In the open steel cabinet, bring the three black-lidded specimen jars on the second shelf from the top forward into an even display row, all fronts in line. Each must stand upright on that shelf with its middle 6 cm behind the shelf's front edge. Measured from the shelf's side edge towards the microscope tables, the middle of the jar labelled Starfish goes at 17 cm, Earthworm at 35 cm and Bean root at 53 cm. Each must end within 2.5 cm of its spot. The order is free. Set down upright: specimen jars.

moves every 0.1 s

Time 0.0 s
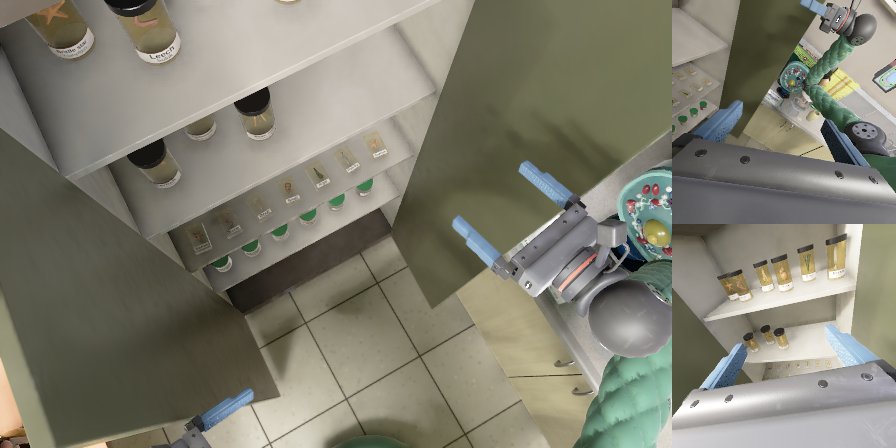C574 R549671310438520576578505563110e654761285 L480691237576538553564468430110e359763185

R499498498500500500482 L499499498
R493497496501498500500
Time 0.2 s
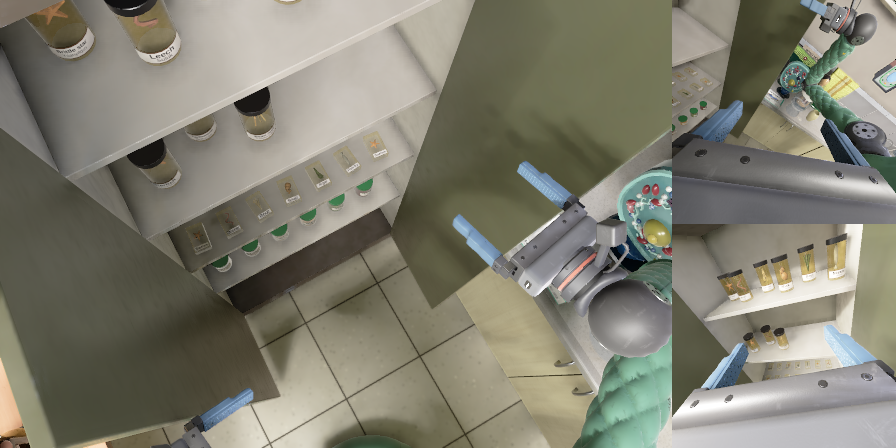C574 R548671310438520576578505563096e654761285 L480691237576538553564468431110e359763185

R484494494503495499500
R470491491506492499500
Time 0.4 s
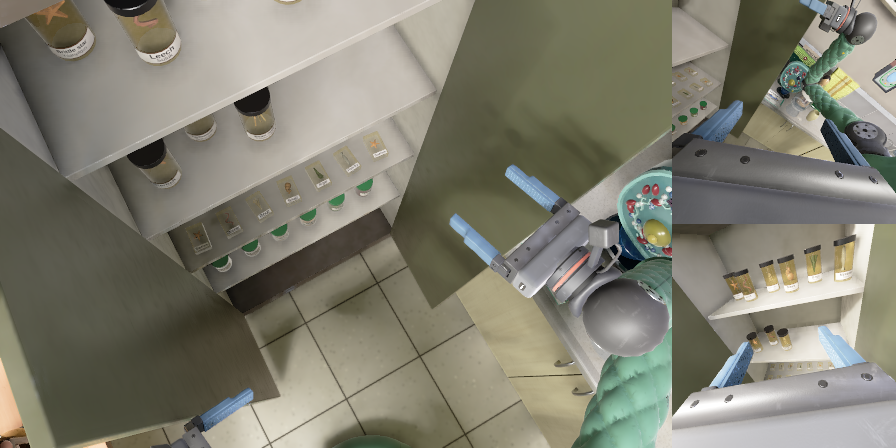C574 R544670309434518573575503566092e653760286 L480691237576538553564468431110e359763185

R457489489509488499500
R447489487511486500500
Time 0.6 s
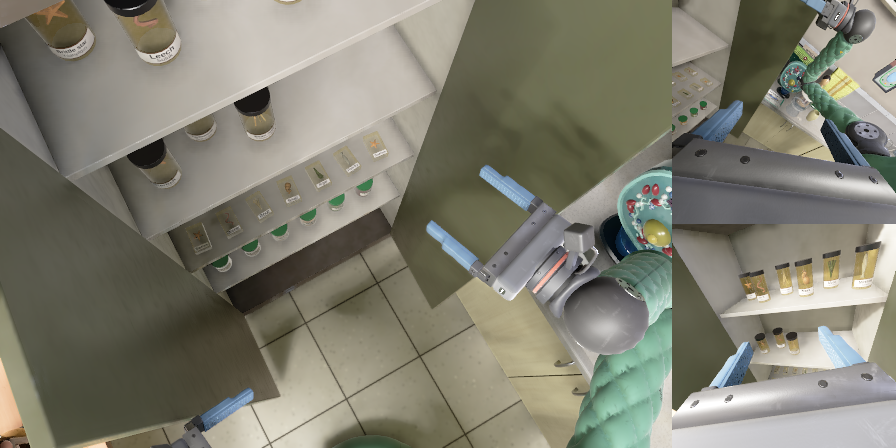C574 R534668307428514568568497573092e648759290 L480691237576538553564468430110e359763185

R443490487512486501500
R441492488513486502500
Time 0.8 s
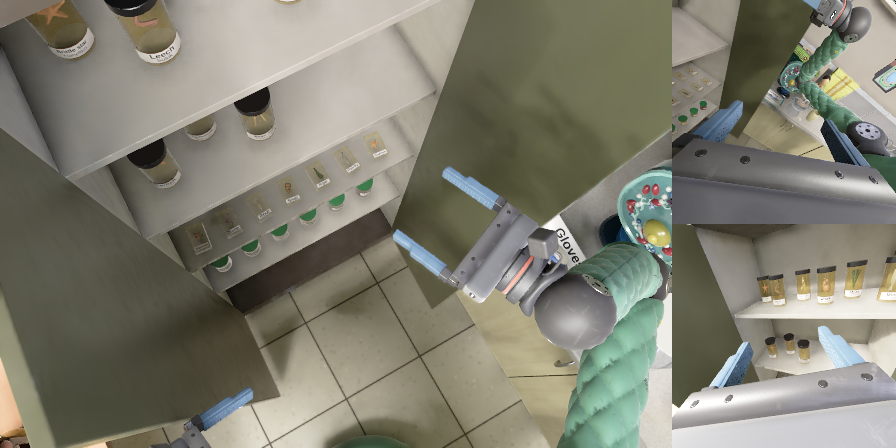C574 R522666305422507562561491579092e640760294 L480691238576538553564468430110e359763185

R441495489514486504500
R442500493515487506500
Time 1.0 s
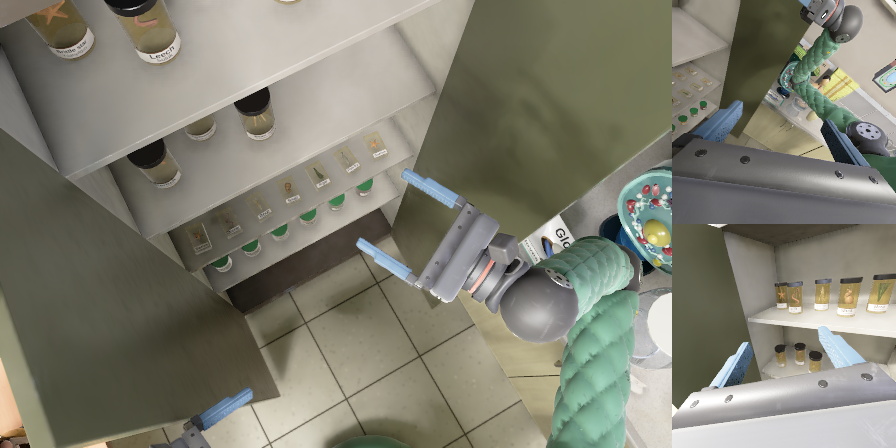C574 R510666303416499554554485583092e630764298 L480691238576538553564468430110e359763185

R443506497515489507500
R447512502516491508500
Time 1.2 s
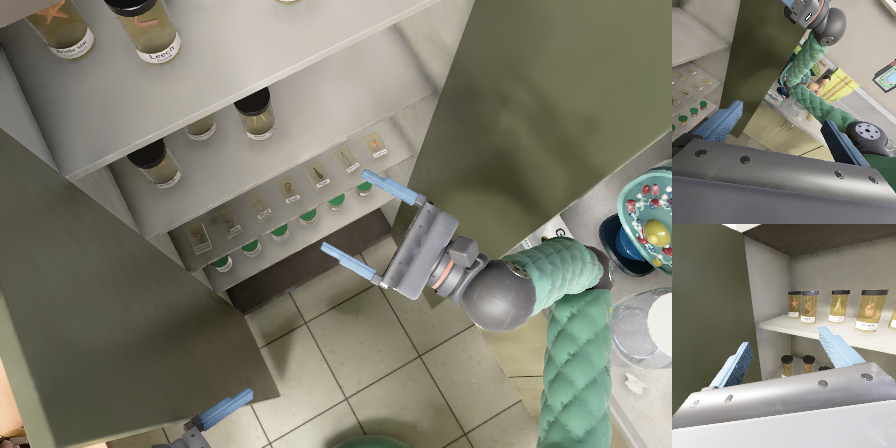C574 R498668303412489547548478585092e620771299 L480691238576538553564468430110e359763185

R451518506516492510500
R458525513515494511500
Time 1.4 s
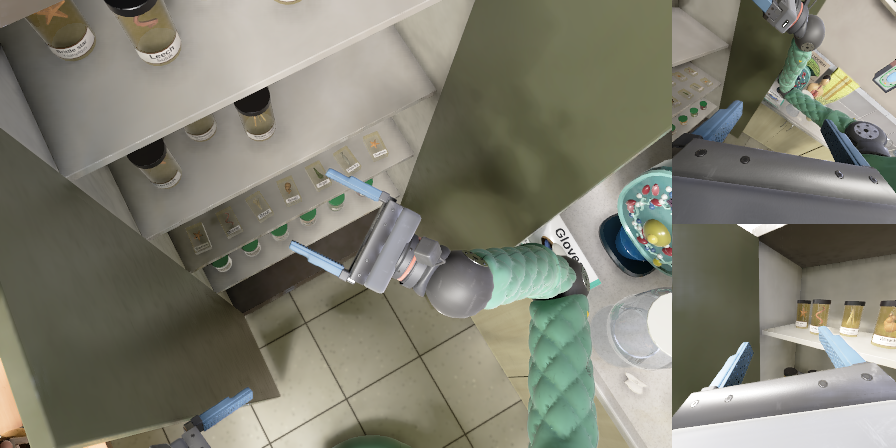C574 R490671305411481542546473585092e612781296 L480691238576538553564468430110e359763186

R465530518514496512500
R472535524513498512500
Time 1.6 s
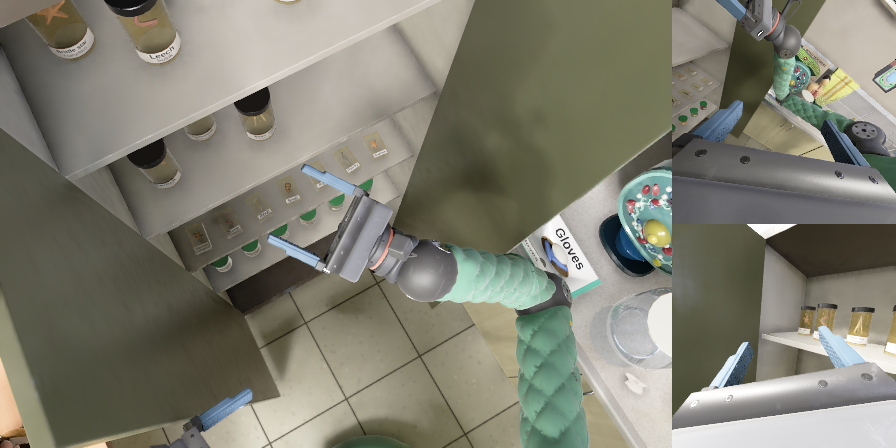C574 R481679310413467536546467583092e607793290 L480691237576538553564468430110e359763186

R479537526511500512500
R483540529509501511500e486544467
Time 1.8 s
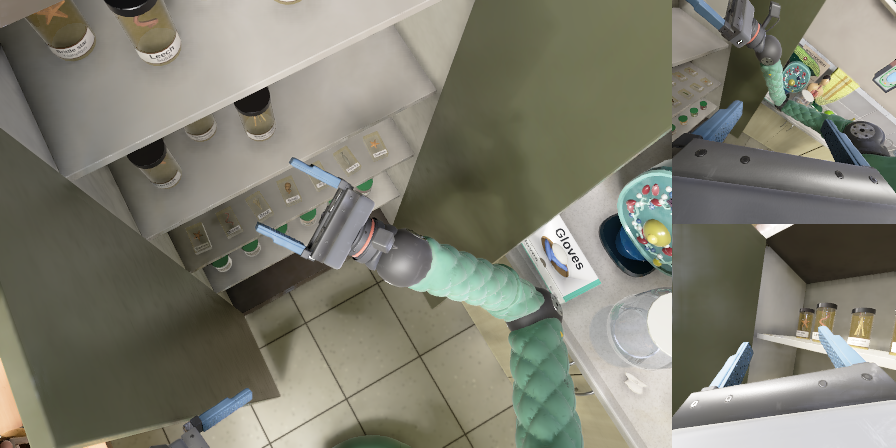C574 R478685314415459533548465581092e605802284 L480691237576538553564468430110e359763185

R486541530507502510500e482540468
R489540532505503509500e486531472
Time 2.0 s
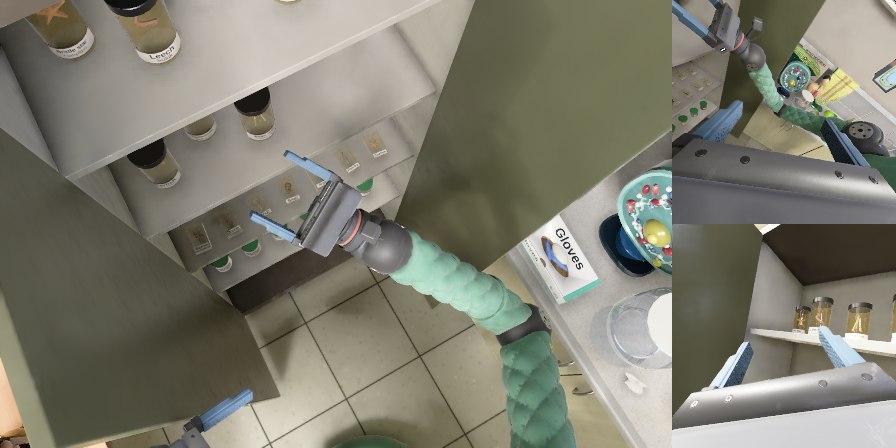C574 R475694321419451532552465578092e602811276 L480691237576538553564468430110e359763186

R491540533503504508500e488524476
R493541534500505507500e487522479
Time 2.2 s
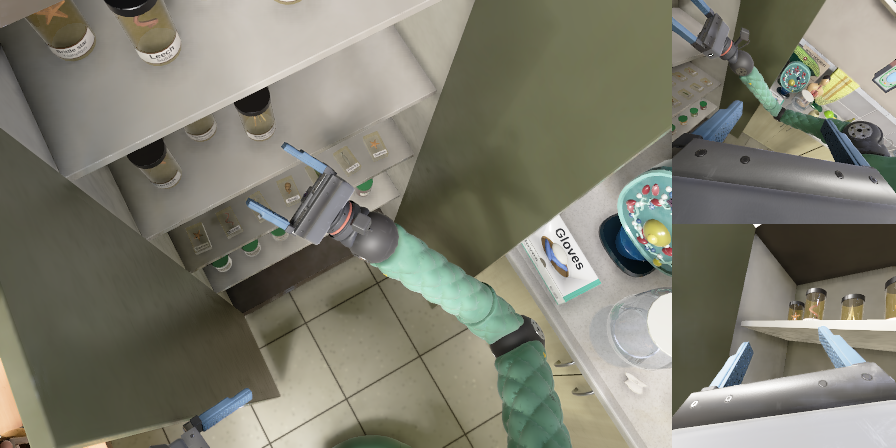C574 R472703328423446533556466576092e600817271 L480691237576538553564468430110e359763185

R495541535497506505500
R496542537492507503500
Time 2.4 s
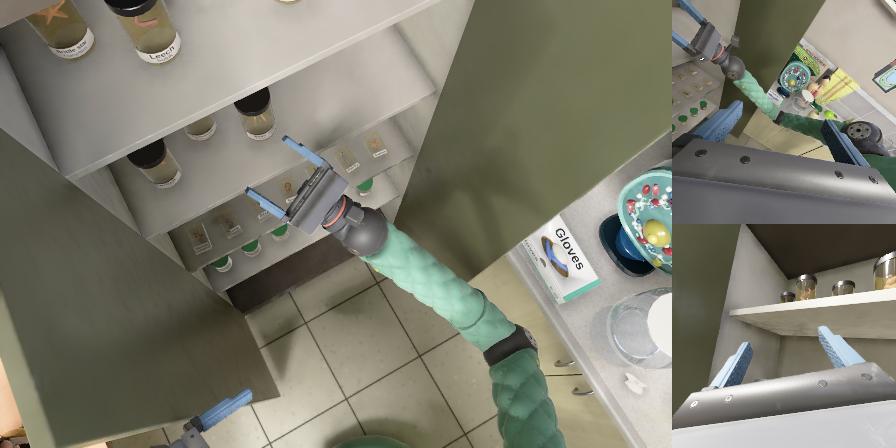C574 R471714338427443538561471574092e597822266 L480691237576538553564468430110e359763186

R497541539488508500500
R498539537485508498500e446528466
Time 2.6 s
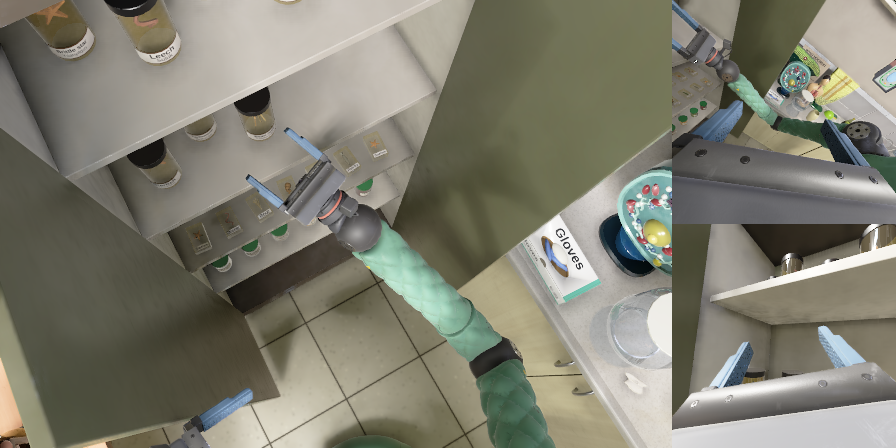C574 R470723347429448548565477572092e590827260 L480691237576538553564468430110e359763186

R499534535483508495500e440524467
R500529530482506493500e445515476
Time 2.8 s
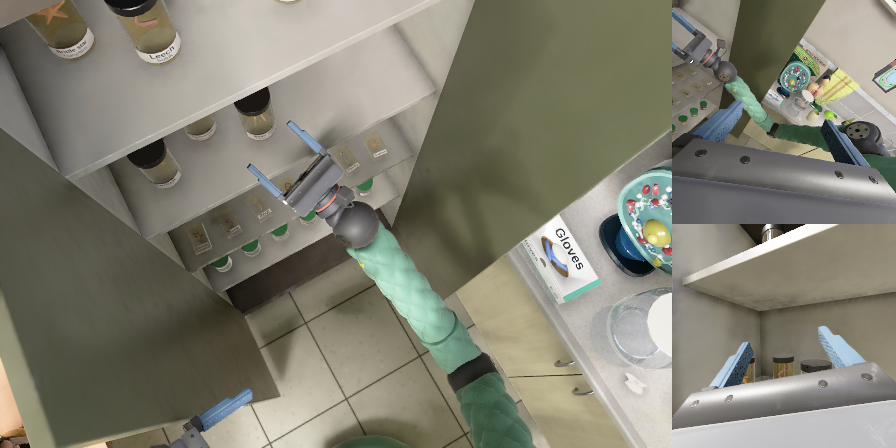C574 R470731354430457557568484571092e578833252 L480691237576538553564468430110e359763186

R502525528482504492500e456506488
R505521526482502492500e468499499
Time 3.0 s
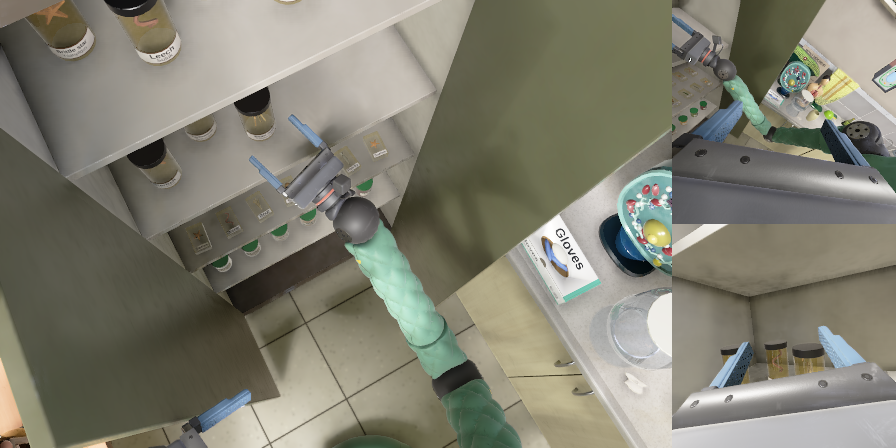C574 R470736360429469563569489572092e570835249 L480691237576538553564468430110e359763186

R506518525481501491500e479493509
R506515523483499491500e490488517
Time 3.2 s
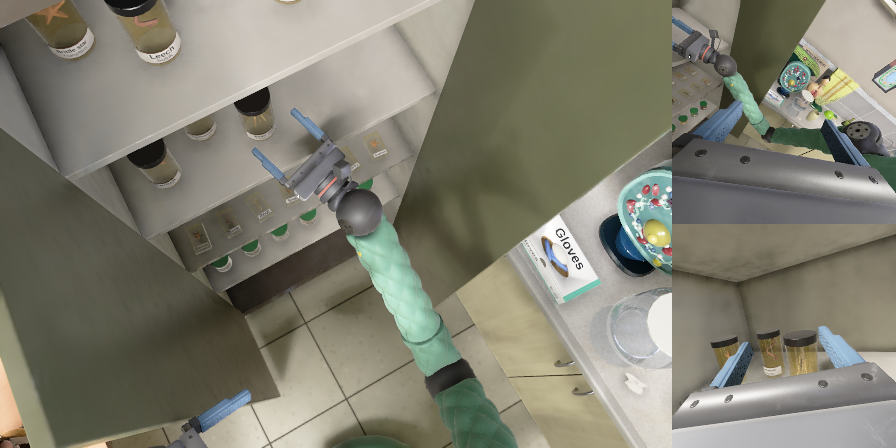C574 R471740365427482566568494573092e566834250 L480691237576538553564468430110e359763186

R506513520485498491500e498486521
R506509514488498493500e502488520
